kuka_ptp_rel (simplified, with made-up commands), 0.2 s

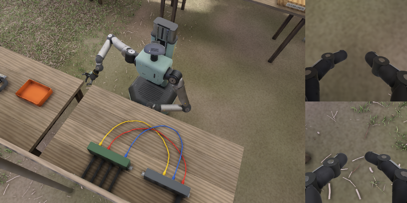R joints 104 117 -114 131 -47 -43 -150, 398 -582 402, 58 -41 -71, -57 -82 1, 25, tips 0 -22 145, 23 102 129, 0 21 147, -23 101 131. L joints 10 40 -53 125 -21 -112 -146, 396 251 246, 39 53 -75, 78 -63 -4, 25, tips 0 22 145, 23 -103 129, 0 -21 147, -23 -102 130. Torso joints 186. Base. Camera 1177 527 2148, -46 -20 -86, -49 87 6

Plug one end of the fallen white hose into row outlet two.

R: GRIP(24.7)
L: PTP_REL {A1 1.22, A2 -4.85, A3 0.32, A4 -8.37, A5 1.94, A6 0.50, A7 3.04}
L: GRIP(25.5)
